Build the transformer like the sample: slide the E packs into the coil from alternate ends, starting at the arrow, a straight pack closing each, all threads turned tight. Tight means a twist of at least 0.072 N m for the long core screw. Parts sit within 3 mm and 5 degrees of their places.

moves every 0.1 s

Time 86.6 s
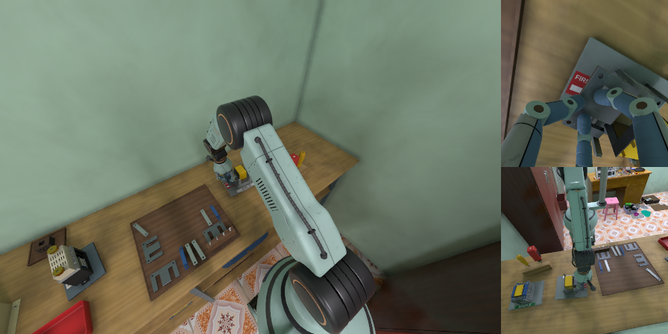C547 R468677394510599506587488547020t500491646i519511647m480511647e495556336

R508499504500499499500
R510499504500497499500
R510499504500497500500
R510499504500498500500
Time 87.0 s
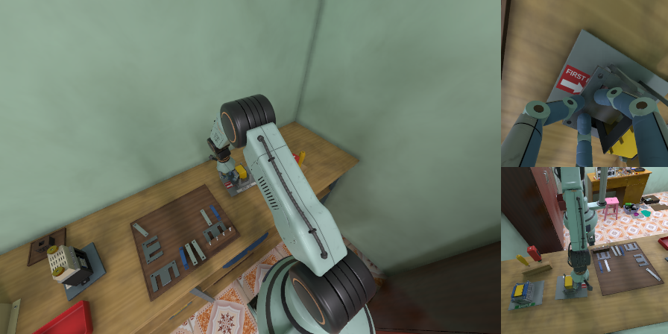C547 R472677395510599506586488550020t500491646i519511647m480511647e497556337

R507499503
R503500502500499500500t500516490i477487486
Rt500509494i482490490m519489490
R500500500t500495498i494496496m507496496
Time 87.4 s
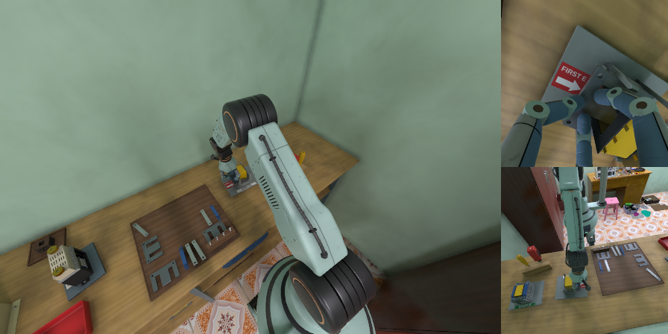C547 R474677396510599506585488551020t500491645i519510647m480510647e498556338

Rt500485501i502501500m499501500
Rt500484502i503503501m497503500
Rt500485502i503505501m497505500
Rt500495500i502503500m498503500
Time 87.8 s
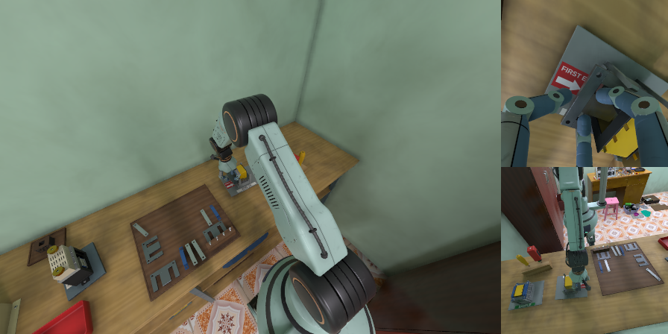C547 R474677396510599506585488551036t500473647i522513647m478513646e498555338

Ri501501500m499501500
Rt500502500
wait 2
R500498500
R500496500
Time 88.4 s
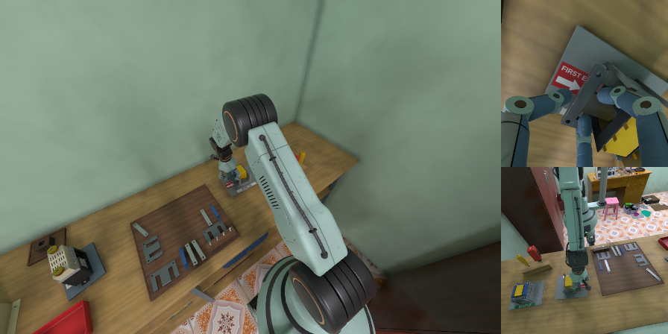C547 R474677396510599506585488551036t500475646i522513647m478513646e498555337

R500494499
R498494498i499499500m500499500
R489497494500500499500t500504499i494496498m505497498
R482502489501500498500t500500501i499499500m500499500
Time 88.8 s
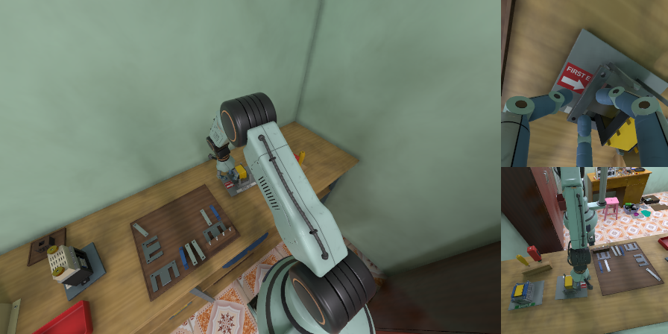C547 R471675394511599506585487551030t500477646i520511646m480512646e497554336

R483505490t500504499i494497498m506497498
R488506493t500499501i502501501m499501501
R494509496m499501501
R498510499
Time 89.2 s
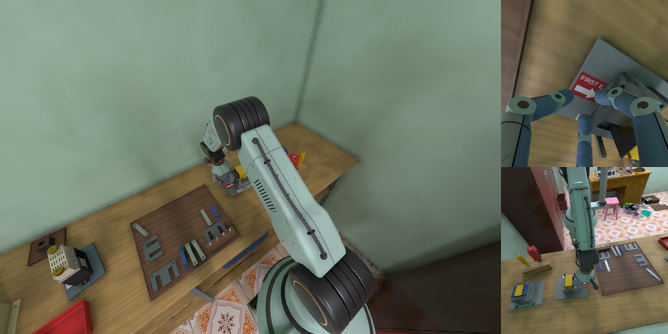C547 R466678391512599507585486551031t500476647i520512647m480512646e493556335

R501507501
R504502503
R508499505
R510498506
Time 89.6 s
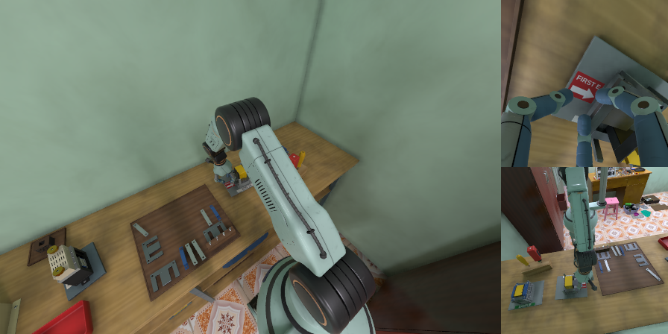C547 R469679393512599507585486551032t500476647i521512647m479512647e494557336

R510499506
R509499505
R507499504
R506499503
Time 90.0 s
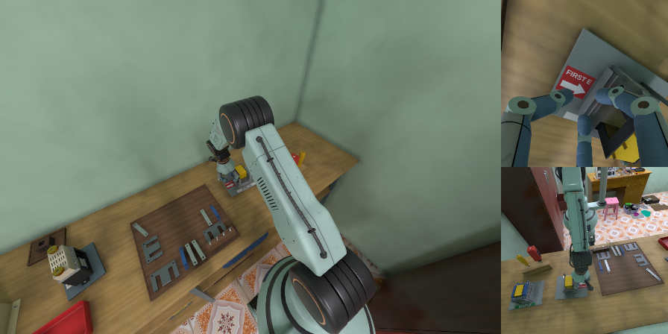C547 R472679395512599507585486551032t500476647i521512647m479512647e496556337

R504500503
R503500502
Ri500501500
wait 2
R501500501499500500500i500503500m500502500
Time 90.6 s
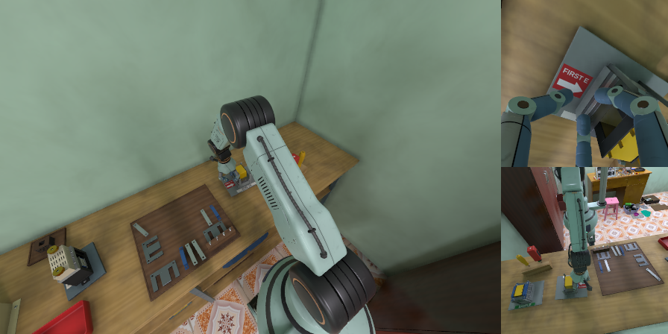C547 R473679396512599507585486551031t500476647i521510646m479511646e497556337

R502499501
hold
Rm500503501
Ri500504501
hold
Ri499504501m499504501
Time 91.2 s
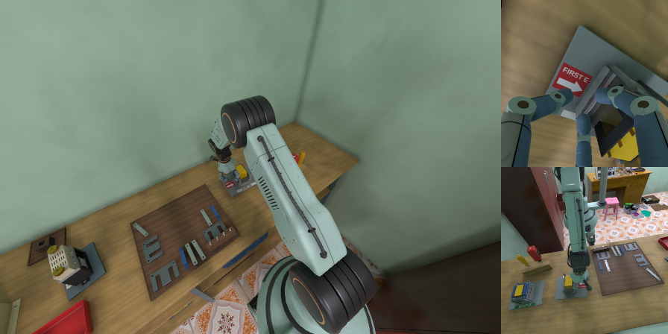C547 R473678396512599506585487551031t500476647i521511646m480511647e497556338

R497497499i499505501
R494494496t500495499i504508500m495507500
R493495496t500483500i516511500m484511500
R493497496500498500500t500472500i525512500m475513500
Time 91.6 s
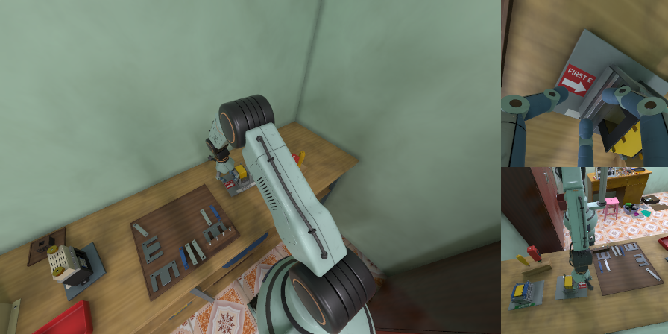C547 R471677394512599506585487551054t500465647i529520647m471519647e496555337

R488499493499489499500t500467500i529514500m471514500
R480501488497478499500i525512499m475513499
R469502481495466499500i514507498
R460503475495456498500i505502499m495503499
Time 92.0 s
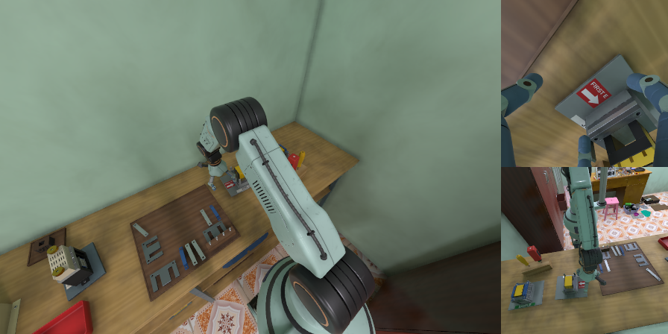C547 R460677388511599506558489581111t500437647i555532646m444532647e492556334

R455503473495451498500m500500499
R454503472494450498500i499499500m501499500
R456503472494450499500m501499500
R455503472495450499500
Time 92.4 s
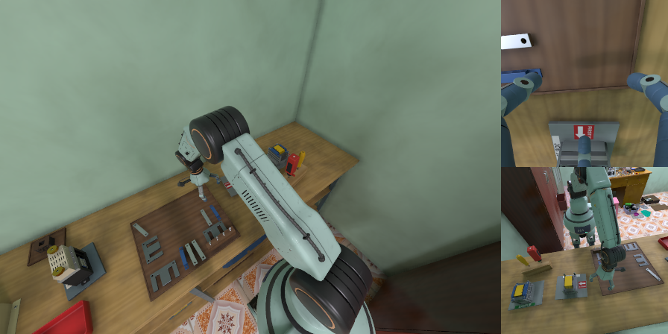C547 R441678376509599505487496599110t500437647i555531646m445532646e482558328

R455503472495450499500
R456503472495450499500
R456503473496450499500
R455503473496450499500
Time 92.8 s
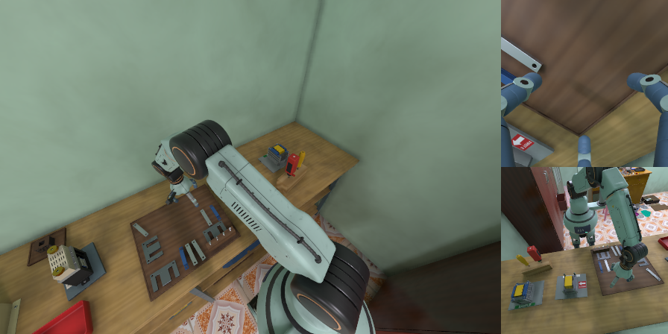C547 R422680364507600505423502563110t500437647i554531646m445531646e472563321

R455503472496450499500
R455504472496449499500
R456503473497450499500
R456503473497450499500
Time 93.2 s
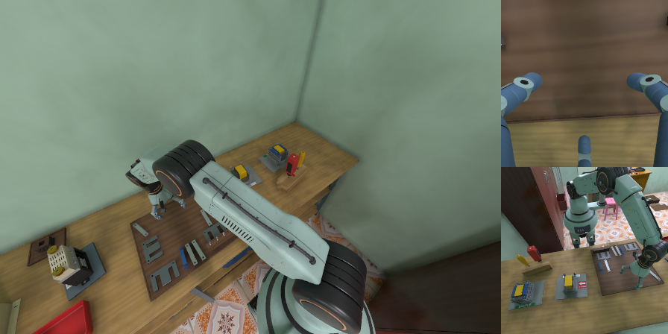C547 R402681352506600504400506493110t500437647i554531646m445531646e463571314

R455503472497450500500
R456504472497450500500
R459503475498453500500
R464503477499458500500
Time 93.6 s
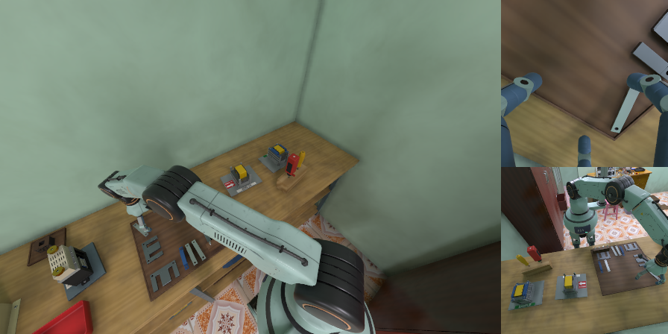C547 R384682341504600503430505429110t500437647i554531646m445531646e455585307

R475502484499471500500
R487501492499485500500
R495500498500494501500
hold
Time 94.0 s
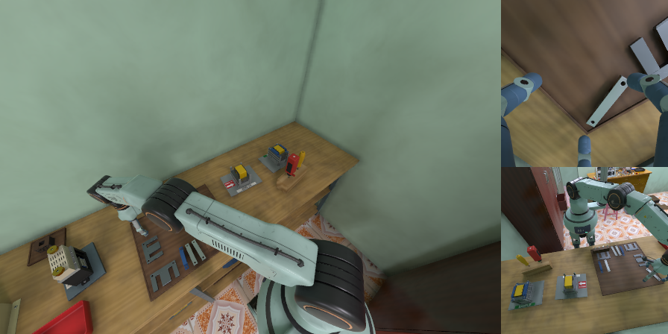C547 R378683337503600503447504415110t500437647i554531646m445531646e452592304

R500499500500500500500
hold
R500501500
hold
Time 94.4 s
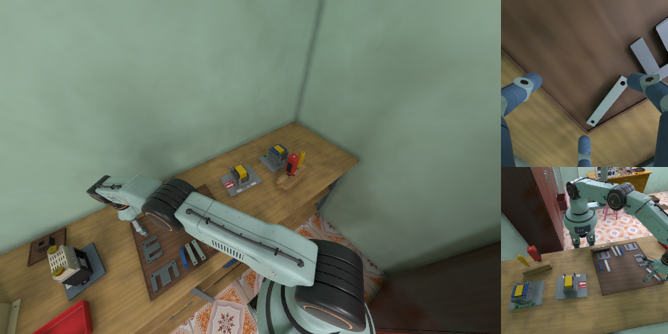C547 R378683337503600503447504415110t500437647i554531646m445531646e452592304

R500502499
R500504499
R500508499
R499510499
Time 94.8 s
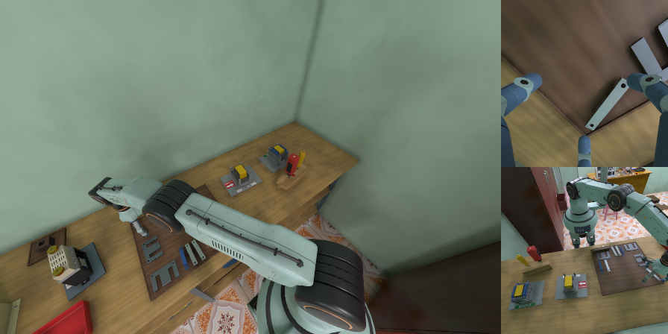C547 R378685337503600503447504415110t500437647i554531646m445531646e452594304

R499510499
R500508499t500506500i494497500m506497500
R500505500t500512500i489494500m511494500
R500503500i489494500m511494500
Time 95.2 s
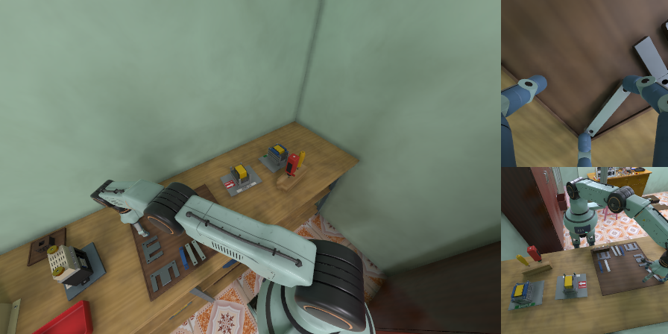C547 R378688337503600503447504415096t500445647i549528646m451528646e452596304

Rt500507500i489494500m511494500
Rt500504500i499500501m501500501
R501502501500500500500t500504500
Rt500505500i499501500m501501500
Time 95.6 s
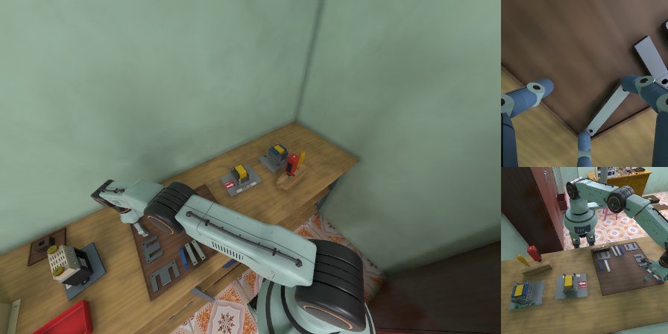C547 R378688337502600503447504415092t500451647i549528647m451528647e452596304

Rt500500499i497499500m502499500
R500501500t500503500i492495500m508496500
Rt500507499i487492499m513493499
Rt500509499i484492499m516492499
